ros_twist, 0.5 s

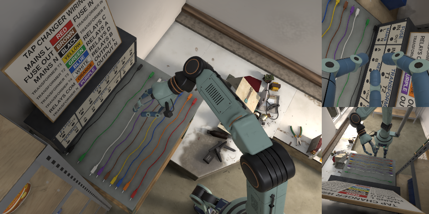R 516 -87 284, 46 59 -66, 87 -15 46, 25, tips 0 -21 146, 18 10 147, -18 10 147. Base. Camera 298 244 1246, 16 -36 -92, -84 -54 7

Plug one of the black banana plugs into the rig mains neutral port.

twist: {linear: {x: 0.003, y: -0.001, z: -0.093}, angular: {x: 0.00, y: 0.00, z: 0.00}}
gripper: {position: 0.025}
thumb: {thumb_x: 0.000, thumb_y: 0.000, thumb_z: 0.000}
index: {index_x: 0.000, index_y: 0.000, index_z: 0.000}
middle: {middle_x: 0.000, middle_y: 0.000, middle_z: 0.000}
cmd_vel: {linear: {x: 0.000, y: 0.000}, angular: {z: 0.000}}
